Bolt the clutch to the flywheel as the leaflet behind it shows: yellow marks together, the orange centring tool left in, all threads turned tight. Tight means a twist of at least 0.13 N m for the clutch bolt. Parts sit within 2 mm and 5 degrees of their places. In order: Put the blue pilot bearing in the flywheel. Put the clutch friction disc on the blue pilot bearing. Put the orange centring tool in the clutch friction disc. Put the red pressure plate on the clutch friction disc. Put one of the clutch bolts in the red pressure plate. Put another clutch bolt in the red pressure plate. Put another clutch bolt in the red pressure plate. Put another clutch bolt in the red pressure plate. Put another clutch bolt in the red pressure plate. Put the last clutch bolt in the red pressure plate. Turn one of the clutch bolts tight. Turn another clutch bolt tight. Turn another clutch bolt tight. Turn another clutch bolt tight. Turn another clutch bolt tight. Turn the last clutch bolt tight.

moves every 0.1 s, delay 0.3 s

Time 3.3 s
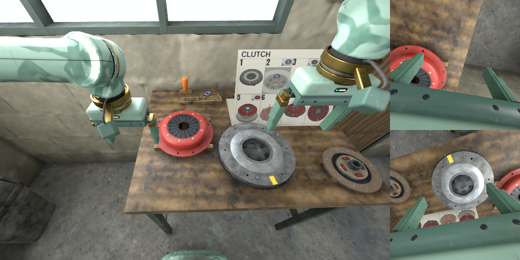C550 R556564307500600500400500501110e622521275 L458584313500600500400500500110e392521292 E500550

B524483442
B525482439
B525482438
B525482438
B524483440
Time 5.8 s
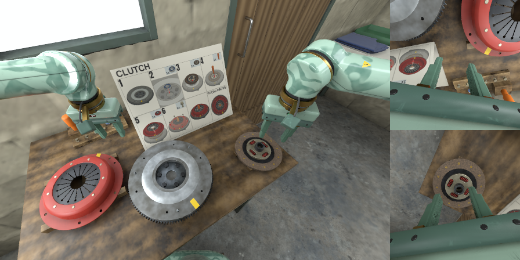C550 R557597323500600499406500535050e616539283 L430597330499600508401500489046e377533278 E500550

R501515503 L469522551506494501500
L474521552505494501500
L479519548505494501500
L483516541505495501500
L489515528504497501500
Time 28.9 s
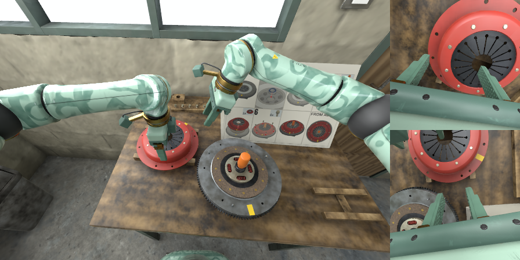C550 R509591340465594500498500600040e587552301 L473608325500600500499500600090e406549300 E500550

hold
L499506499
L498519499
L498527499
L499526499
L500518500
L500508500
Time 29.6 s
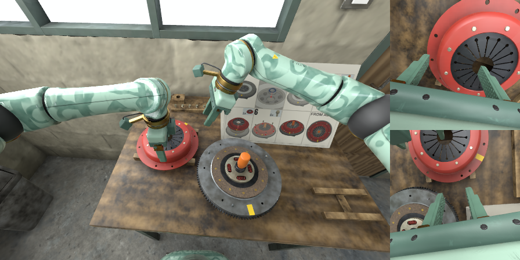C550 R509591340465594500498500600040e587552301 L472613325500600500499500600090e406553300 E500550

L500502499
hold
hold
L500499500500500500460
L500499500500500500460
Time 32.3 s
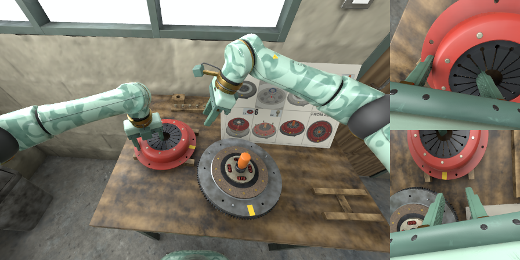C550 R509591340465594499498500600040e587552300 L456620335499600499596501526075e399560293 E500550

L500494513501528499500
L502494513501528499500
L503494512501527499500
L504494511501526499500
L505494509501524499500
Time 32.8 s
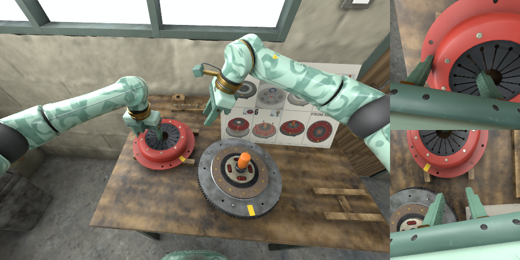C550 R509591340465594500498500600040e587552300 L454620344499600499595501468075e403562295 E500550

L505494508501523499500
L505494507500521499500
L505494506500519499500
L505495504500514499500
L503498501
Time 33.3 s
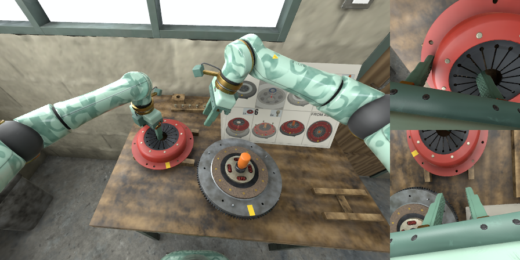C550 R509591340465594499498500600040e587552300 L456620348499600500574500433075e408564296 E500550

L501499499
hold
hold
hold
R493514498 L501500498500501500515
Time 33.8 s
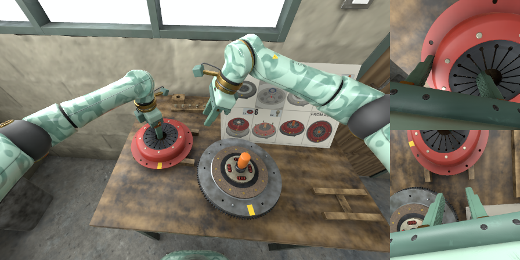C550 R509591340465594500498500600040e587552301 L457620351500600500563500422075e410564297 E500550

R486529498 L501498498
R481539498e483525499 L500490498
R481538499 L499481499
R485533499 L499473499
R491524499 L500471499
R497512499 L500475499
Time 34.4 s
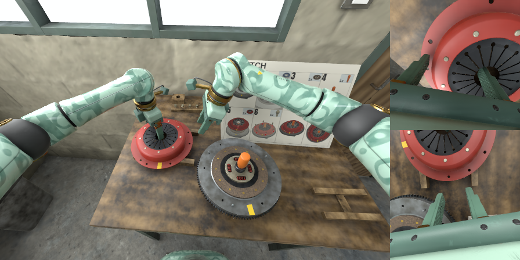C550 R502606340465594499498500600040e581560300 L458616350500600500562500421090e409562298 E500550

R499504499 L498483499499496500500
L491492496497479502500
L484499492495460504500
L480502489494450504500
L480503489493448503500
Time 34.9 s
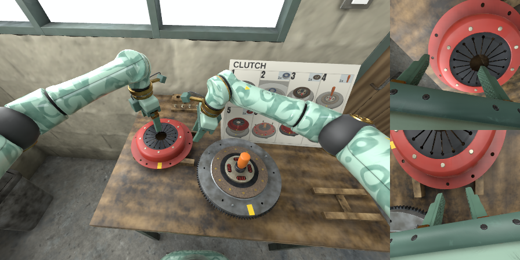C550 R500612340465594499498500600040e579564300 L456606350499600499570500429090e407556299 E500550

L481503489493448501500
L481503490492448500500
L482503489492449499500
L483503490493450498500
L484502491494449496500
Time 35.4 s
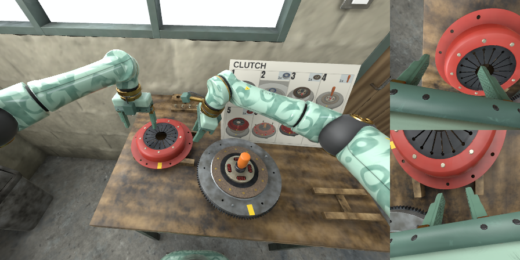C550 R500612340465594500498500600040e579564300 L446608345502599486599499513090e400551297 E500550

L484503491494448495500
L484503492495449494500
L485503494496450494500
L487505496497455494500
L491508497498463494500
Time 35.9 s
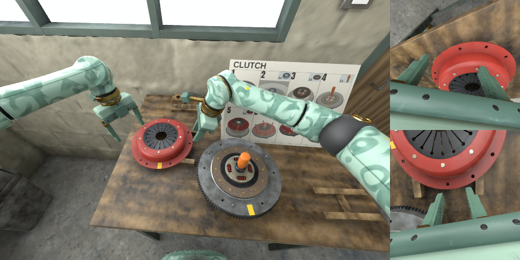C550 R500612340465594500498500600040e579564300 L438610340523596487549500587090e386550287 E500550

L495506498500478496500
hold
L500499500500499500500
hold
R501501500 L500501500500500500460
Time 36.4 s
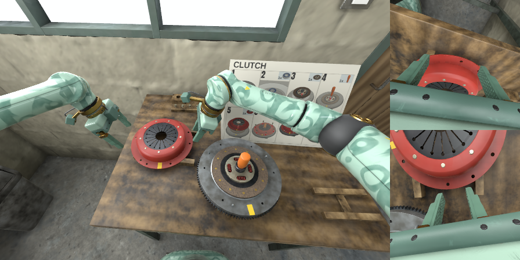C550 R500612340465594500498500600040e579564300 L434612339534594501498500600090e378551278 E500550

R503507502 L500509500500500500460
R505515503500500499500 L499517500500501500468
R504521502 L499522500
R502521501 L499522499
R500517500 L501518499
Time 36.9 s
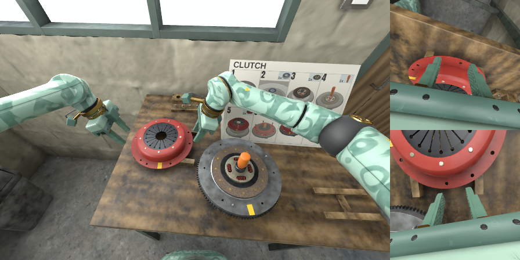C550 R501615341466594499498500600040e579565300 L433616339534594500498500600040e379553278 E500550

R498512499 L503512500
R495506499 L506506500
R492502499 L508501500e502498504
R490499499 L509499499
R490498499 L509499499
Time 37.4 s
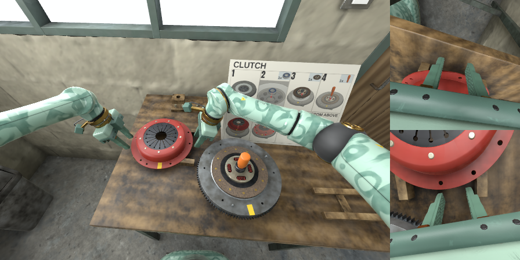C550 R501624341466594499498500600040e577569298 L434624339534594500499500600040e380556279 E500550

R491496500 L511496499
R490492499 L511492499
R490482499 L512482499
R490469499 L512469499
R491454498 L513454498
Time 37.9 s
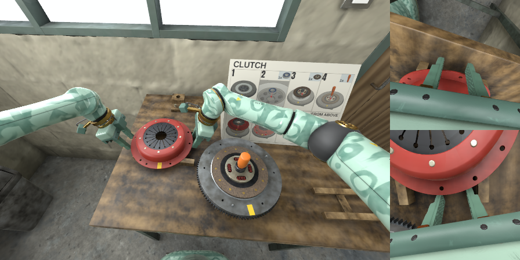C550 R499623341468595499498501600040e575568299 L435624339531595500498500600041e381555280 E500550

R493446497 L514447496501501496500
R498444495e507479505 L519446494
R504447492500500504500 L525448491501501496500
R512451488 L533452486
R518456484500500504500 L540456481501501496500
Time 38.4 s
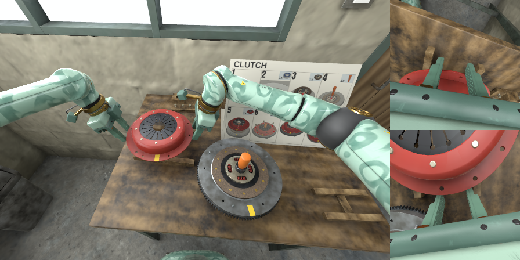C550 R501603340469595499497500600040e578558301 L437604338530595500497501600041e379547279 E500550

R524463481 L545463478501501495500
R528468479500500504500 L549468476501501495500
R531477477 L552476474
R533482476499500504500 L553482472500501496500
R534488476499499504500 L554488471e517492517
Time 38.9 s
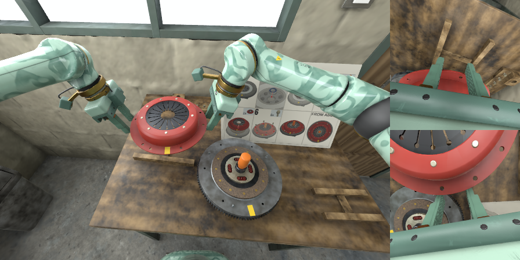C550 R514588333469595499496500600040e593550298 L451589331530595501495500600041e381540282 E500550

R533490476 L553490471
R533492476 L553491471501502495500
R534492476500500503500 L553491471
R534493476 L553491472501502495500
R534493476 L553491472
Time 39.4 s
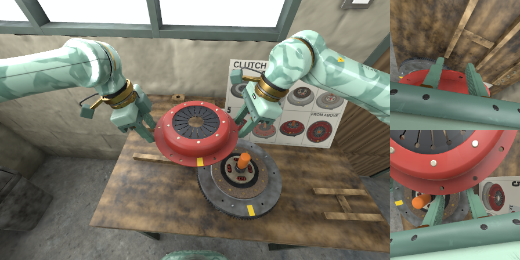C550 R535585322469595498494500600040e612548285 L473586318530595502493500600041e389536291 E500550

R533493476 L551492472500502495500
R532493477499500503500 L549492472
R525493480 L543492476501502496500
R518493484 L535492481
R506494491 L523492488
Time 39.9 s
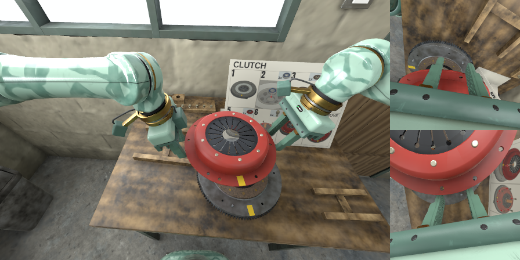C550 R557585311469595498492500600040e627545265 L494586306530595502491501600041e406533301 E500550

R496494496
hold
L508492497
hold
R492495498 L510493496
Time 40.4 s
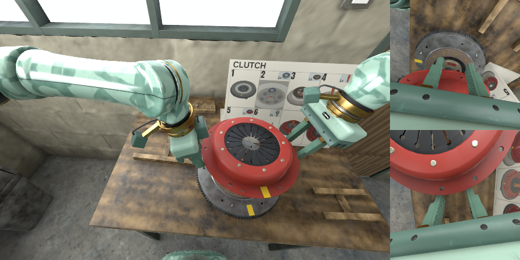C550 R564585307469595497491500600040e631543258 L501586302530595502491501600041e413531304 E500550

R490501498501502504500 L510499497
R489509497502502505500 L512506497503504496500
R489518497502502505500 L512515497
R489524496502502505500 L513521496503504496500
R488527496 L512524496
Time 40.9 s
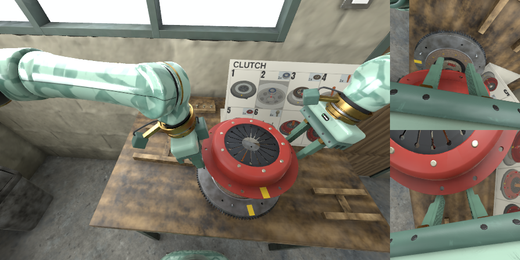C550 R564588307469595499492499600041e632544256 L502589302529596503491500600041e414533304 E500550

R488525497 L512522496
R488521498500501503500 L511519496502503497500
R488517498500501501500 L511515496501503499500
R488511498500501500500 L511509496501503499500
R488506498500501499500 L511505496501503499500
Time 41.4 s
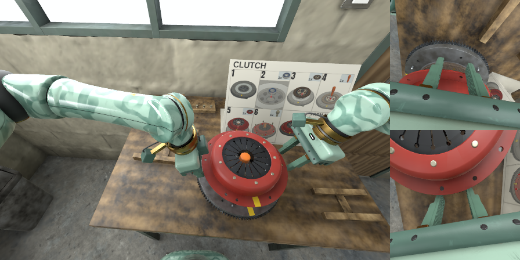C550 R564603306469595501493497600041e632548254 L502604302527596505492497600041e416542304 E500550

R487501498500502499500 L510500497501503500500
R487498499501502500500 L510497497501503500500
hold
hold
R488493498
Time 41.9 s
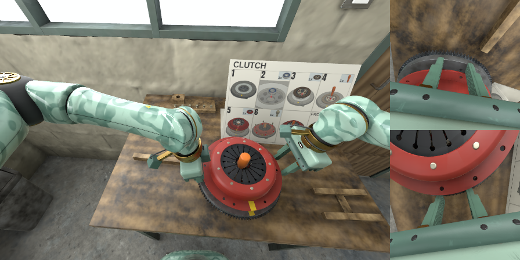C550 R564609306478597502493497600041e630550257 L502610302519598504492497600041e421543306 E500550

hold
hold
R488494499500501504500 L512493497
L511493497500503495500
R488494499499501503500 L511493497
R488494499500502502500 L511493497501503496500
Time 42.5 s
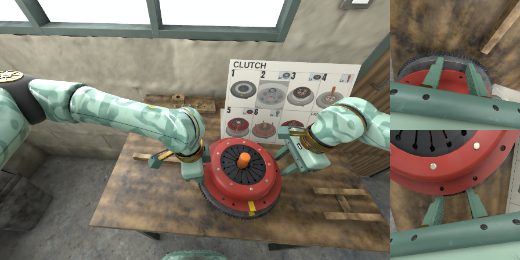C550 R564610306478598502493496600041e630551257 L502610302518598504492497600041e421543306 E500550

R488495499500502502500 L511494497501503497500
R488496499500501502500 L511494496501503498500
R489497499500501502500 L511494496
R489497499501502502500 L511495497501503497500
R489497499501502502500 L511496497501503497500
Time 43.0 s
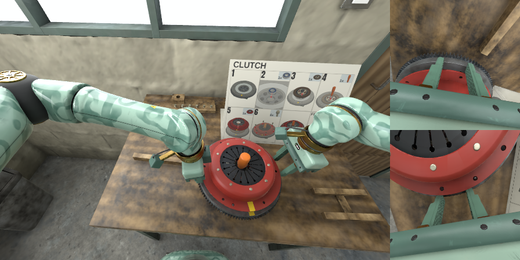C550 R564611306482598501492497600041e630551259 L501611302515599504492498600041e423543306 E500550

R489499499500502502500 L510497497501503498500
R490500499 L510498497
R491501499 L509499497
R491502499 L508500497
R492502499
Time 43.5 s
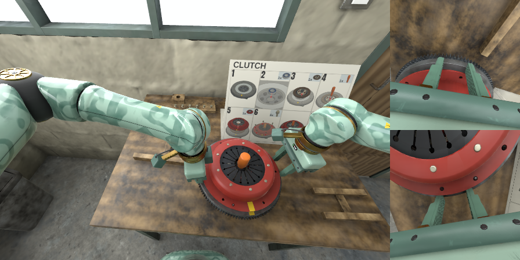C550 R565611307485599502493497600040e629552261 L501612303512599504492497600041e425542307 E500550

R493502500 L507500497
R494502500 L506500497
L505500497
R496502500 L504500497
R497502500501501502500 L503500497
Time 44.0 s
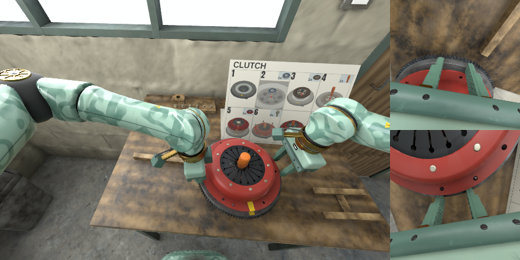C550 R565611307484599501493498600040e629552260 L502612303514599503492498600041e424543307 E500550

R499502500 L501500496
R500502500 L499499496
R503501500 L497499498501502499500
hold
hold
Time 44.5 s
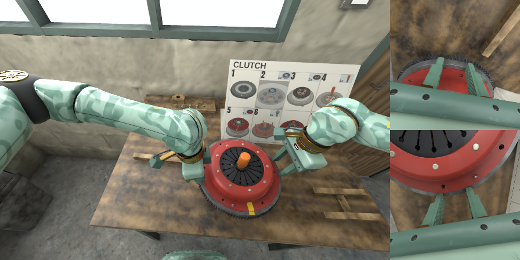C550 R565611307483598502493497600040e630551260 L501612302516599504493497600040e423543307 E500550

R501501500
hold
R501498500 L499497500
R502485500500500499500 L498483500
R502467501500500497500 L495466501500500501500
R502451501500500494500 L487451502500500502500
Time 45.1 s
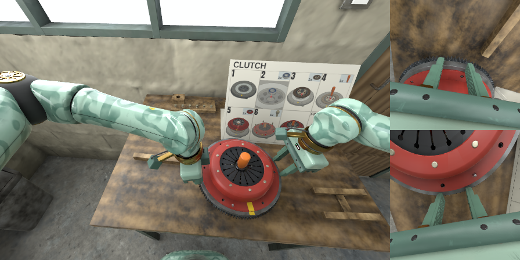C550 R566611307482598502494497600040e630551259 L500611302516599504494497600040e421543306 E500550

R503443502499500491500 L477445503499500503500
R505446504499500490500 L464447506499500504500e471464487
R507455507499500491500 L454457508498500505500e461473482
R510473512499499493500 L443474509498500504500e453486476
R512489515499500494500 L437489510499500504500
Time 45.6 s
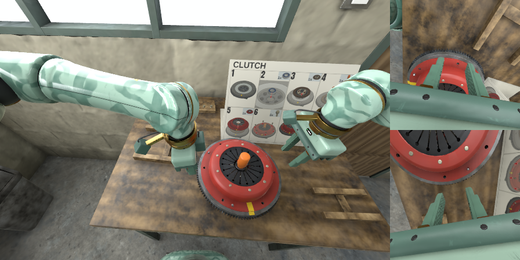C550 R567591307491600502494498600040e629543264 L493591303514599503495497600040e413526304 E500550

R509498510 L433498511499500504500
L432500511499500504500
L433500510499500504500
L434500510499500505500
L440500510499500505500
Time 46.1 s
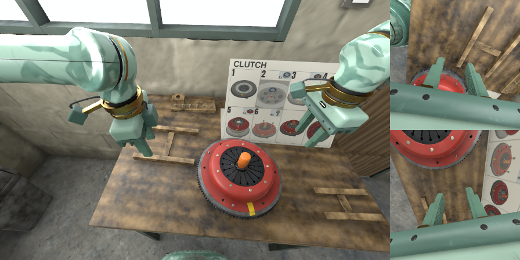C550 R572581312500600500494500600040e627539267 L463581308508600502495499600040e387524288 E500550

L448500509499500504500
L459500507
R500499500 L469501504499500502500
L482501502
R500500500
